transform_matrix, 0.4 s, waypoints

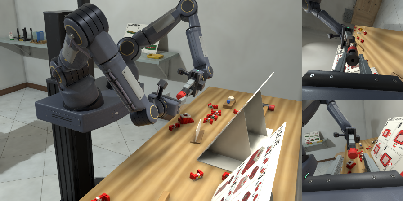R 421 -35 207, 3 100 -6, 99 -4 -11, 57. L 422 59 200, 0 -99 -13, -19 13 -97, 31. Base. Camera 812 -949 575, -44 82 -36, 88 48 1
right matrix: 0.109 0.993 0.033 0.421 0.055 -0.040 0.998 -0.035 0.992 -0.107 -0.059 0.207; gripper: 0.057
left matrix: -0.982 -0.188 -0.001 0.422 -0.023 0.127 -0.992 0.059 0.187 -0.974 -0.129 0.200; gripper: 0.031
base: 0.000 0.000 0.000

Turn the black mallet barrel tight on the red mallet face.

right matrix: -0.073 0.997 -0.003 0.421 0.003 0.003 1.000 -0.019 0.997 0.073 -0.003 0.208
left matrix: -0.684 -0.729 -0.004 0.422 -0.003 0.009 -1.000 0.080 0.729 -0.684 -0.008 0.210; gripper: 0.000
